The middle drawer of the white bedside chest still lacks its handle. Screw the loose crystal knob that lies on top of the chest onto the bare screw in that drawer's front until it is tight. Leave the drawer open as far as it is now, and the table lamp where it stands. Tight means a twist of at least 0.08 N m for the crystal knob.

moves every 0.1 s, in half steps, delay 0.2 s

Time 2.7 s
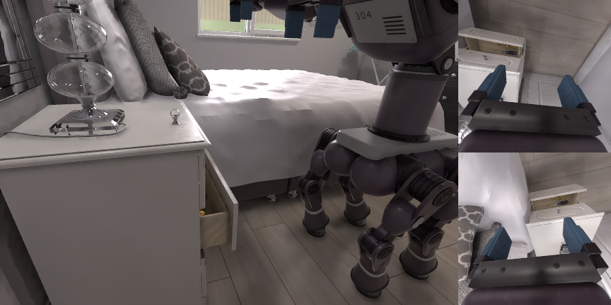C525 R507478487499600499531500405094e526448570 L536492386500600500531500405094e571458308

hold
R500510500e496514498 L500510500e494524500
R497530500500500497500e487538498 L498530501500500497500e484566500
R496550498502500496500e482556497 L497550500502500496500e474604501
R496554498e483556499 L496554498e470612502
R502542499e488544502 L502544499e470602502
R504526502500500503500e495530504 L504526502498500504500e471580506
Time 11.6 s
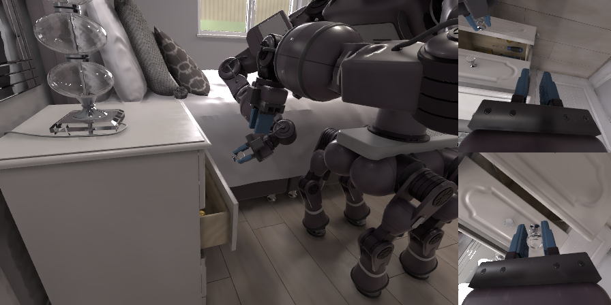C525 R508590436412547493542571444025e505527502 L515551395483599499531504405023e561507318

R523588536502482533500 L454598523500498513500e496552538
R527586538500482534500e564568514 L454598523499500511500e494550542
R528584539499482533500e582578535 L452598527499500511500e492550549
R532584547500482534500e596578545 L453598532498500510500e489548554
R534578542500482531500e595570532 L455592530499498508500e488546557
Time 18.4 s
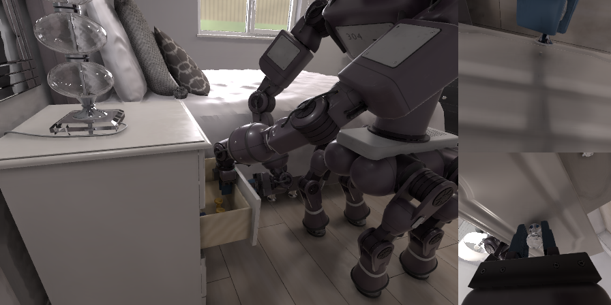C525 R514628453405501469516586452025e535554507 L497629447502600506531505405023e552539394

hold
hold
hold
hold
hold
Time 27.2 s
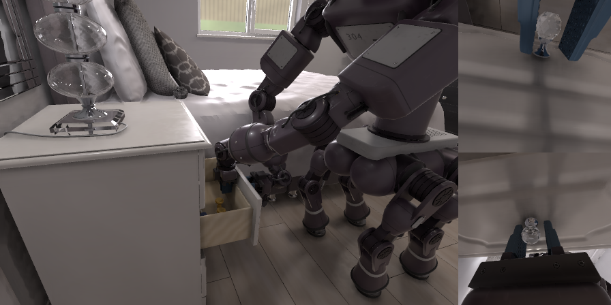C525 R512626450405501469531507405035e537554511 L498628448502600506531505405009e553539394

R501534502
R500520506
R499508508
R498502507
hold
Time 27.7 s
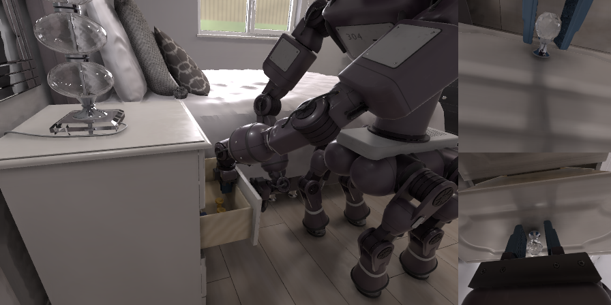C525 R512632451405500469531507405034e542557508 L498628448502600506531505405009e553539394

hold
R500498506
R499496511
R498484510
R500470503
R500460503e471482522
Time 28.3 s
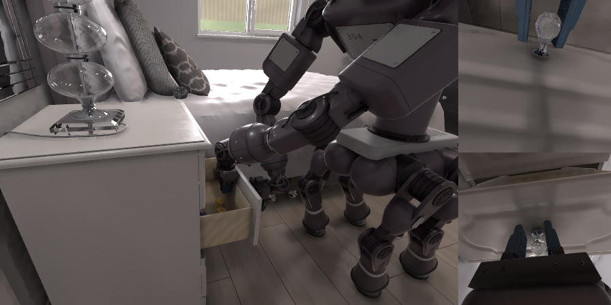C525 R512631453405501469531507405035e541556510 L498628448502600506531505405009e553539394

R501462502e473482518
R503476492
R506492482
R506514482
R502530493
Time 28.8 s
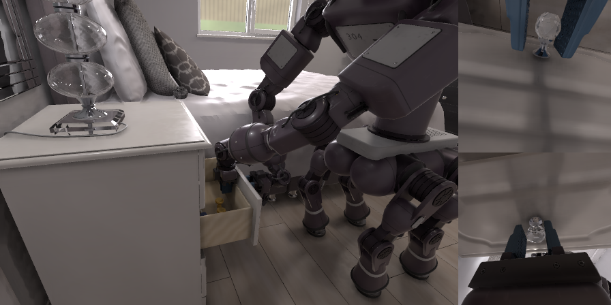C525 R512624452405501469531507405034e536554513 L498628448502600506531505405009e553539394

R502540499
R500538500
R498524510
R494506518
R494486518
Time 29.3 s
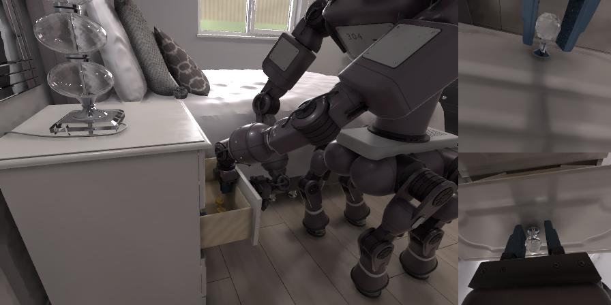C525 R512632451405500469531507405034e542557508 L498628448502600506531505405009e553539394

R497470508e473484521
R498462501500502500500e470480520
R498462501e473482518
R501474492
R504492483
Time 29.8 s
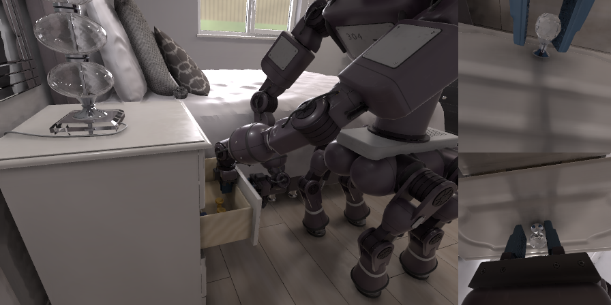C525 R512626452405501469531507405035e537554513 L498628448502600506531505405009e553539394

R504514483
R503530492
R502538499
R501538502
R498526510
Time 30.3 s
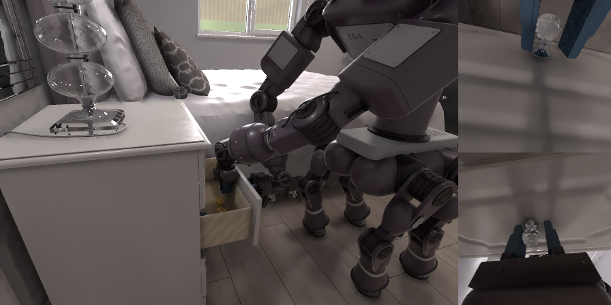C525 R512628450405501470530507405035e540556510 L498628448502600506531505405009e553539394

R494508518
R494486518
R498470507
R500460503e468480522
R500460500
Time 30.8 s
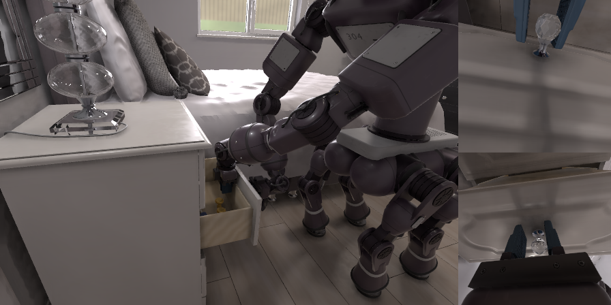C525 R511629452405501469531507405035e540556511 L498628448502600506531505405009e553539394

R502476490
R506494482
R504514483
R502530493
R502538499
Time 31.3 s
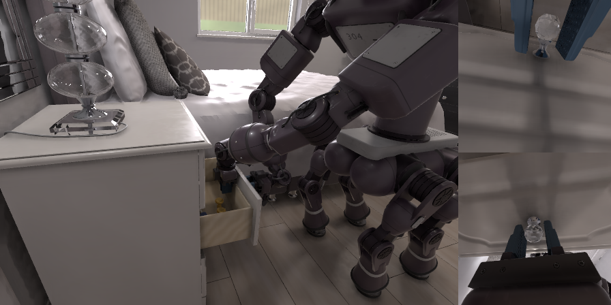C525 R512624450405501470530507405035e537554512 L498628448502600506531505405009e553539394

R500538500
R498524510
R494508518
R494486518
R498470507e473484521
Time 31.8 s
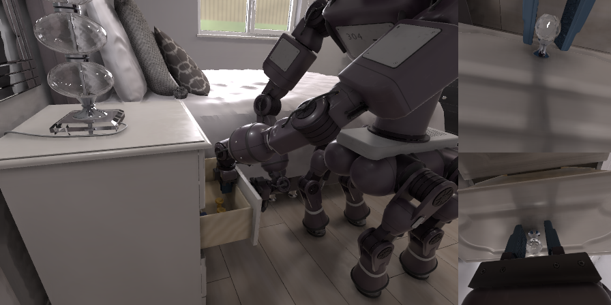C525 R512632452405501469531507405034e542557509 L498628448502600506531505405009e553539394

R498460501e468480522
R498460501e472482519
R497472497
R499486493
R499496493
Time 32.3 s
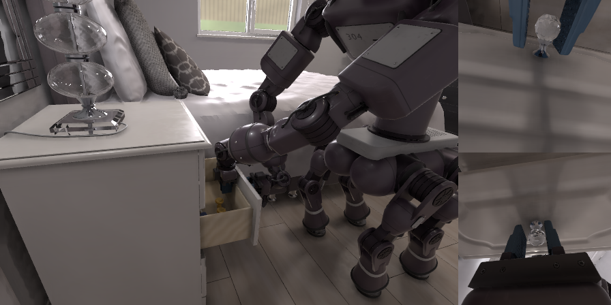C525 R512625452405502469531507405035e536553513 L498628448502600506531505405009e553539394

R502500496
hold
hold
R505500493
R507504489
R505516490498498501500
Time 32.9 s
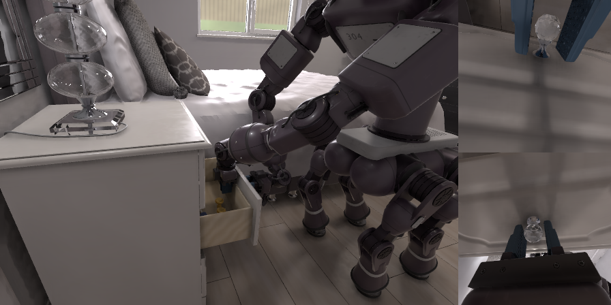C525 R512624451405501469531507405034e536554513 L498628448502600506531505405009e553539394

R502532496
R502542499
R502540499
R499528508
R496510517
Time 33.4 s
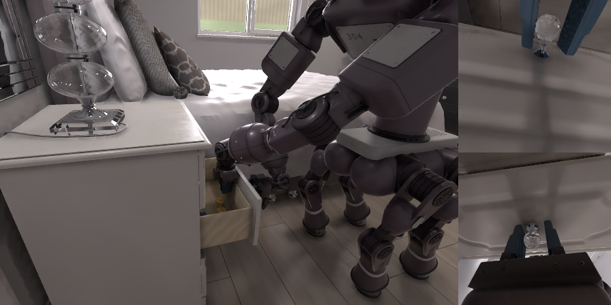C525 R512629451405499469531507405035e541557509 L498628448502600506531505405009e553539394

R493488516
R495468507e470482523
R496458501e466478521
R497460500
R501472492
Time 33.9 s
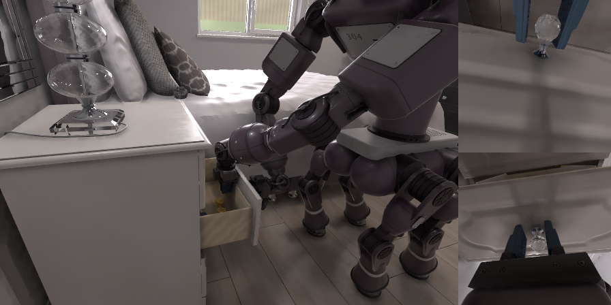C525 R512628452405500468532506405035e538555512 L498628448502600506531505405009e553539394

R503490482500502500500
R504510483
R503524492
R503530497
R502532499
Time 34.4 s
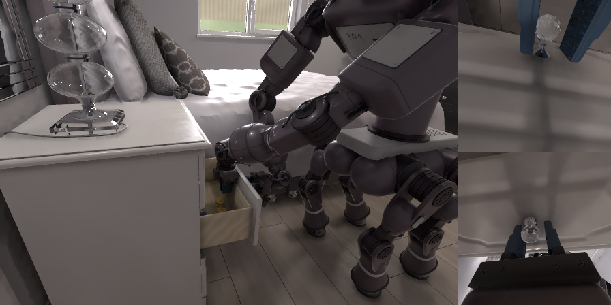C525 R512625450405500469530507405035e538555511 L498628448502600506531505405009e553539394

R499522508
R496510517
R494494518
R497484508
R500486497
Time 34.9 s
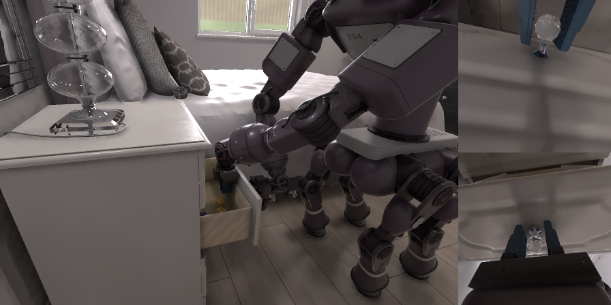C525 R511630452405500469531506405034e540556511 L498628448502600506531505405009e553539394

R502492493498500501477
R501498492
Re498500491
hold
R500500500
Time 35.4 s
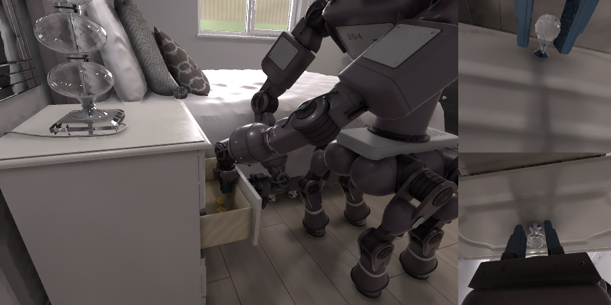C525 R512628451405500469531506405029e539556511 L498628448502600506531505405009e553539394

hold
R500500500499500498500
R500500500485500495500
R500500500471500491500
R500500500464500489500
R500500500468500490500
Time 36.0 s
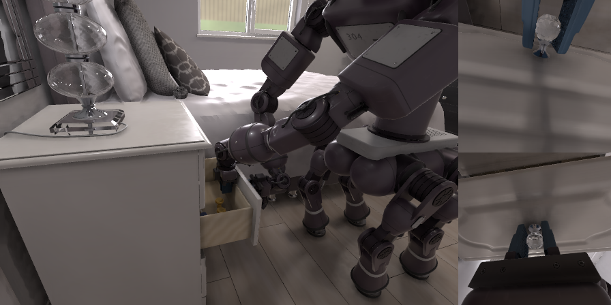C525 R512628451405500469531501405026e539556511 L498628448502600506531505405009e553539394

R501500502481500493500
hold
hold
L499500498500502500515
hold
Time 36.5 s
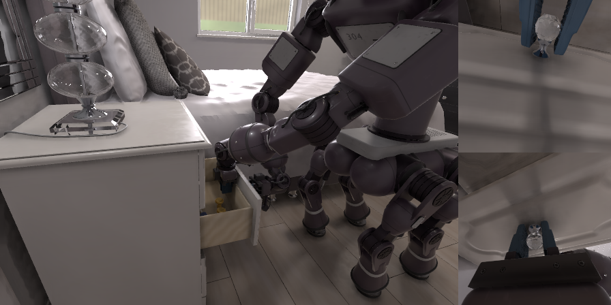C525 R512628451405501469531483406025e540556512 L498628448502600506531505405009e553539394

hold
L500500500500500500500
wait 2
L500498500
L495486497
L489468491
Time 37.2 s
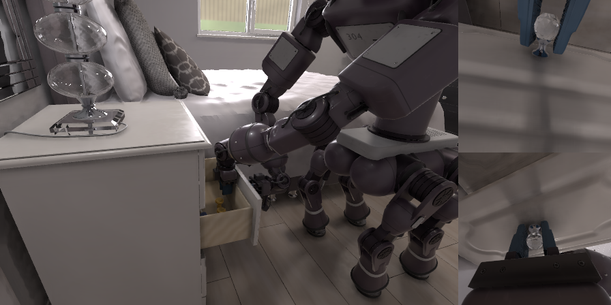C525 R512628451405501469531482407025e540556512 L498629447502600506531505405024e553539394

L489438483
L495414478
R497500500 L499398474e480478412
R494500500 L505398472e481474416
R490500498 L510404462e488474418
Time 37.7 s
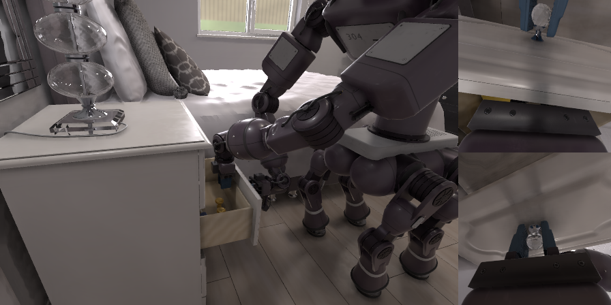C525 R512628451405501469531482407025e540556512 L496615444501600506531505405024e549537379

R483500496 L514412451500500500500e498476418
R475500492 L518422438500500503500e506478411
R469500492 L523432428500500506500e513478405
R465500490 L528440419500500506500
R461500488 L530444414500498506500
